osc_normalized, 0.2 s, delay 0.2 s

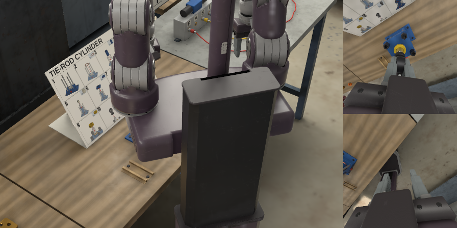R 328 -248 278, -1 1 -100, 1 -100 -1, 48. L 311 105 262, 0 0 -100, -1 -100 0, 18. Base. Camera -1011 384 1321, 71 -20 -67, -27 -96 0

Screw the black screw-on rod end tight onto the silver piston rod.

[0.000, 0.000, 0.000, 0.000, 0.000, 0.000, -0.02, 0.001, 0.000, -0.017, 0.000, 0.001, -0.028, 1.00, 0.000, 0.000, 0.000]
